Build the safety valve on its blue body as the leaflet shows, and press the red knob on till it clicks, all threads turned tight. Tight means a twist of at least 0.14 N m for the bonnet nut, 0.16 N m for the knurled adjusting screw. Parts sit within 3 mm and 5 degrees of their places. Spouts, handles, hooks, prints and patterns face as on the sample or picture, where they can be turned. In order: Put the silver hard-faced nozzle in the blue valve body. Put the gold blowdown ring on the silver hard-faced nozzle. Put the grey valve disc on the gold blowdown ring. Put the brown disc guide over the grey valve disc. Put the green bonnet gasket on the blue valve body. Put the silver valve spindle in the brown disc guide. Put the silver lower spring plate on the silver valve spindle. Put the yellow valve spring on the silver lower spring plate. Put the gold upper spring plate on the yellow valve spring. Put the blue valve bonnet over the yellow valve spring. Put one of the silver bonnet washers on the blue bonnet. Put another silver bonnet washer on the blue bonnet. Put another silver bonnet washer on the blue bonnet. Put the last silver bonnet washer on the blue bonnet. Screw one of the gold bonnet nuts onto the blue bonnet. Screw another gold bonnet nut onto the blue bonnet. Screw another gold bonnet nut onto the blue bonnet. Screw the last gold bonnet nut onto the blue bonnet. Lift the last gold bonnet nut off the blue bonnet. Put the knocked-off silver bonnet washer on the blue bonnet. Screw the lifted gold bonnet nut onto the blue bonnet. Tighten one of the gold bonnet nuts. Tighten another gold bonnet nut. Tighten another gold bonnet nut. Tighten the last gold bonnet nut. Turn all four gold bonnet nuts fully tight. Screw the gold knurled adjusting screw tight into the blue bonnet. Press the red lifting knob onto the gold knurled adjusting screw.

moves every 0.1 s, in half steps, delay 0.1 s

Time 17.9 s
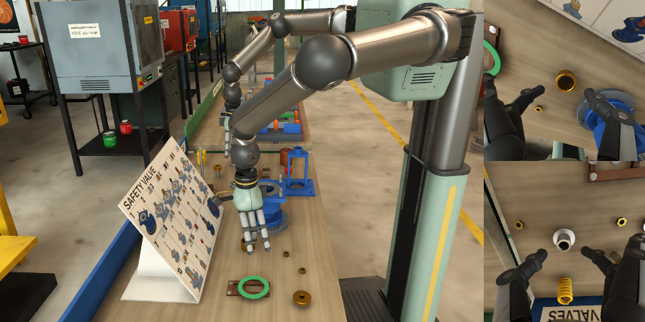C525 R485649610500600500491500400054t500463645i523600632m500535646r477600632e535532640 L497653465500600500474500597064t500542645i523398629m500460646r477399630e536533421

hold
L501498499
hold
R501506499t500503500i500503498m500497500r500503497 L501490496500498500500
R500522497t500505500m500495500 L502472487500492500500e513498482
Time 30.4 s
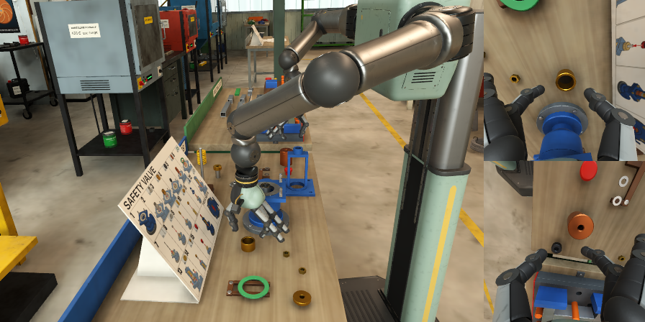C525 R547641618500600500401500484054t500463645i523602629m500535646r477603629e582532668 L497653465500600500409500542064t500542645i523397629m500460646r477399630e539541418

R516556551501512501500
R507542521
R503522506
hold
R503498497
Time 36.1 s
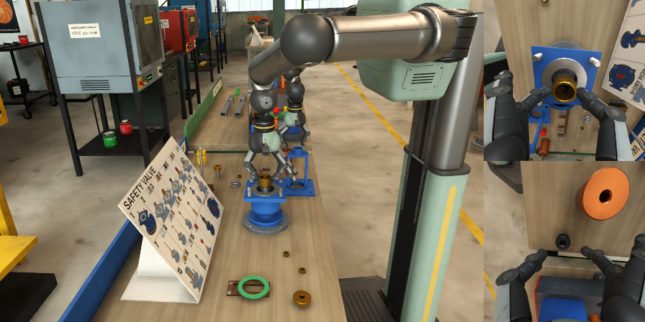C525 R549653628500600500400500491054t500463645i523602629m500535646r477603629e589534669 L511628498500600500400500509035t500528645i523415643m500475646r477411640e530525434

L503510497
L501510499
L501510499
L501510499
L501508499
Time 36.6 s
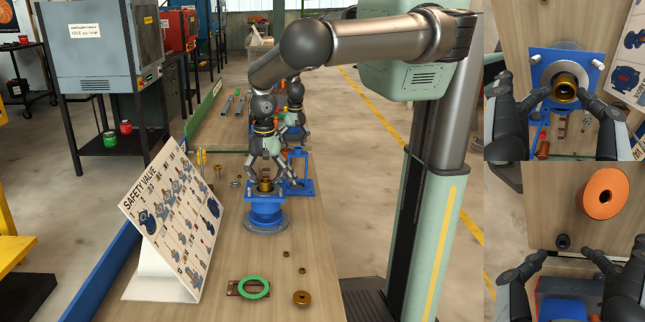C525 R549653627500600500400500491054t500463645i523602629m500535646r477603629e589534669 L511631498500600500400500509035t500527645i523415643m500475646r477411640e530527434

L503508500
L503510500
L503510497
L503506497
hold
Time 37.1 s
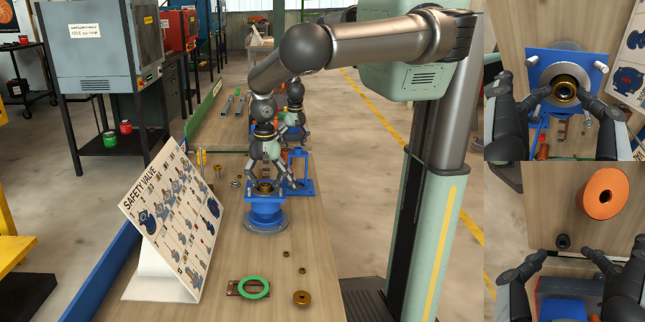C525 R549653627500600500400500491054t500463645i523602629m500535646r477603629e589534669 L511634498500600500400500509035t500527645i523415643m500475646r477411640e529529435

hold
hold
R501496499499498499500
R500492500497494500500
R497488500496490501500e504494501
R497486500496486501500e507492502
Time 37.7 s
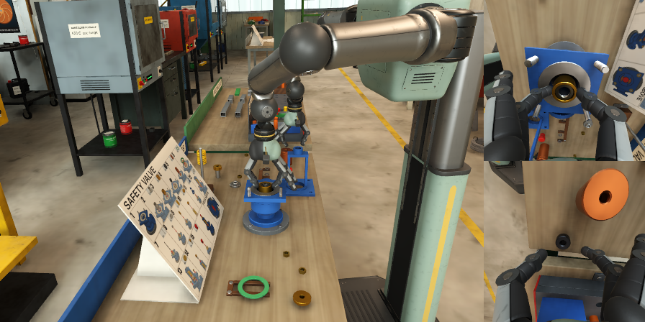C525 R549652628500600499401500489054t500463645i523602629m500535646r477603629e590534669 L511634498500600500400500509035t500527645i523415643m500475646r477411640e530529434

R497482503496482501500e508492503 L501502499
R496476504494478503500e517490503
R496472507494474503500e518486505
R491466511494470503500e521482505
R490460515494466506500e524476502 Le497502503
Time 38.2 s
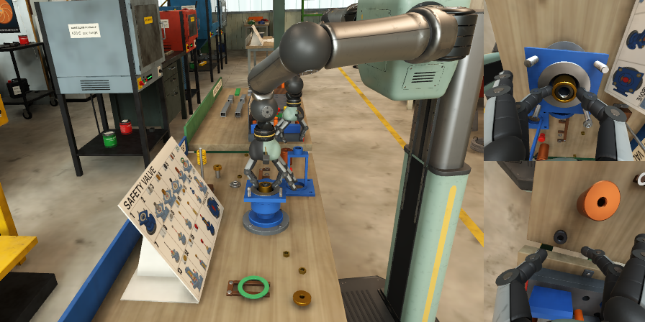C525 R548647629499600494404497471054t500463645i523602629m500535646r477603629e594530670 L511634498500600500400500509035t500527645i523415643m500475646r477411640e530529435

R488454520496464507500
R490450524496460507500
R488442528498456507500e523460498 Le499502501
R488438531501452507500e513448496
R488430531501448507500e513444493
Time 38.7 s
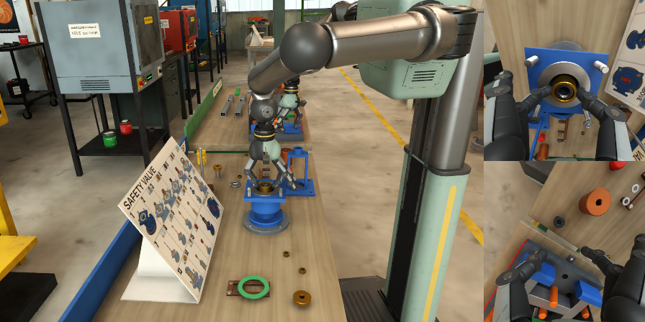C525 R544634635496599490421490440054t500463645i523602629m500535646r477603629e603523670 L511634498500600500400500509035t500527645i523415643m500475647r477411640e530529435

R485426528503448509500e517448492
R484422527504444507500e514446492
R485422522506442506500e506446489
R484420518506442506500e500444486
R483422511507440504500e496442484
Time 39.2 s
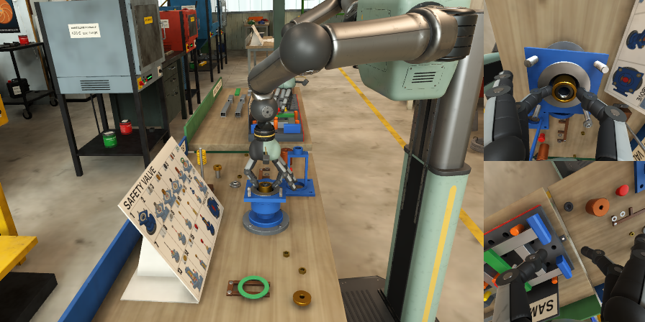C525 R540614643494599491462489408054t500463645i523602629m500535646r477603629e607507667 L511634498500600500400500509035t500527645i523415643m500475647r477411640e530529435

R484424507508440503500e492446483
R486428500508442503500e489448480
R485432493507446502500e486450480
R486440488507448499500e479456481
R488446484507450499500e479460481
